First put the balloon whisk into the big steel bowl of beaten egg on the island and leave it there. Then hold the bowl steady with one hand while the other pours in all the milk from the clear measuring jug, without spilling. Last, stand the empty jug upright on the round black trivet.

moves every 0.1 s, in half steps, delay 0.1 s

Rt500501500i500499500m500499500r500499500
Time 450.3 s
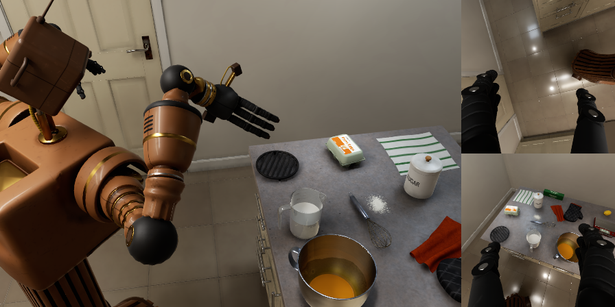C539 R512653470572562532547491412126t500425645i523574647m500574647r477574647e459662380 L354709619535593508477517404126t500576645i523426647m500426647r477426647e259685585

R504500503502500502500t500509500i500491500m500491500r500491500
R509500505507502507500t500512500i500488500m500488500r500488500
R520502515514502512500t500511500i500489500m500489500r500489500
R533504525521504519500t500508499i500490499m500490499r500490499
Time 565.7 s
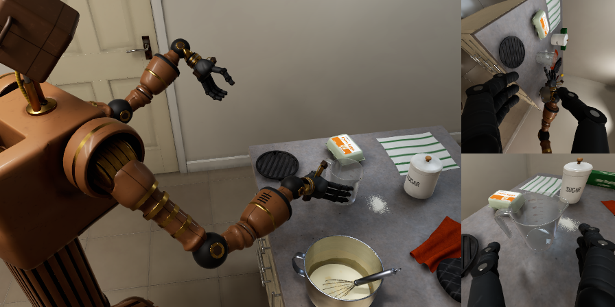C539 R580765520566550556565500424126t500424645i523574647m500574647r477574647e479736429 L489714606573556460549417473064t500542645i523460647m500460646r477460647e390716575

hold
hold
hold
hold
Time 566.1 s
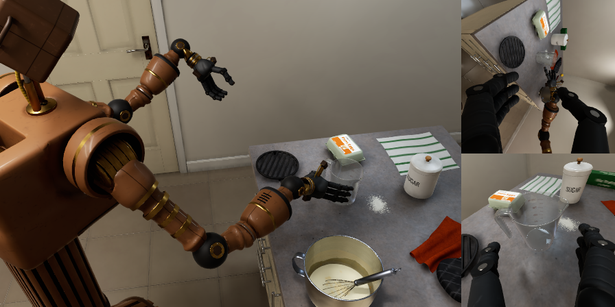C539 R580765520566550556565500424126t500424645i523574647m500574647r477574647e479736429 L489714606573556460549417473064t500542645i523460647m500460646r477460647e390716575

hold
hold
hold
hold
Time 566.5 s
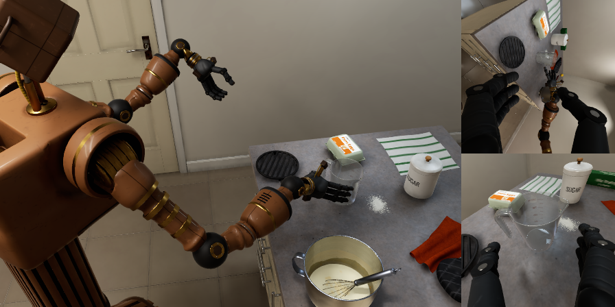C539 R580765520566550556565500424126t500424645i523574647m500574647r477574647e479736429 L489714606573556460549417473064t500542645i523460647m500460646r477460647e390716575

hold
hold
hold
hold
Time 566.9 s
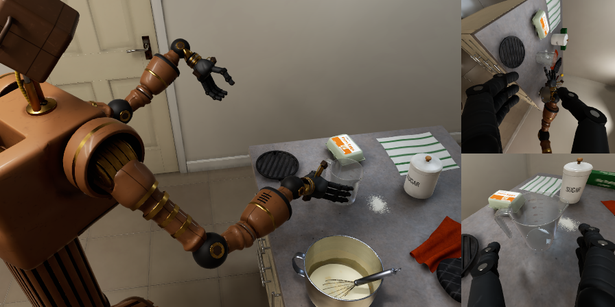C539 R580765520566550556565500424126t500424645i523574647m500574647r477574647e479736429 L489714606573556460549417473064t500542645i523460647m500460646r477460647e390716575

hold
hold
hold
hold
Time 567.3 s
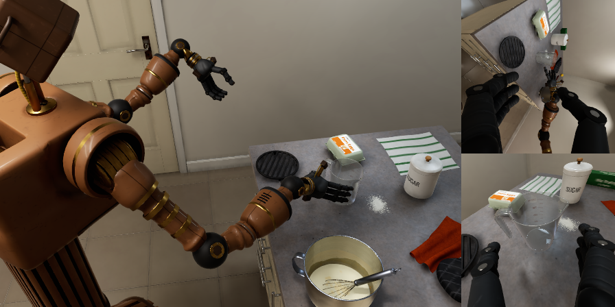C539 R580765520566550556565500424126t500424645i523574647m500574647r477574647e479736429 L489714606573556460549417473064t500542645i523460647m500460646r477460647e390716575

hold
hold
hold
hold
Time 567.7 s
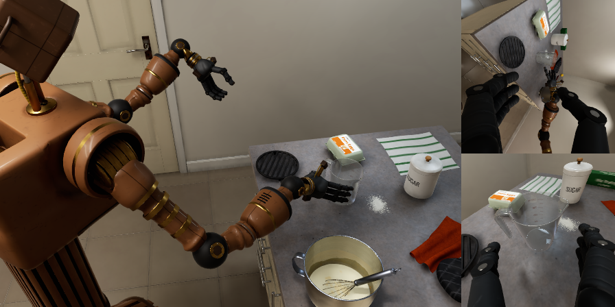C539 R580765520566550556565500424126t500424645i523574647m500574647r477574647e479736429 L489714606573556460549417473064t500542645i523460646m500460646r477460647e390716575

hold
hold
hold
hold
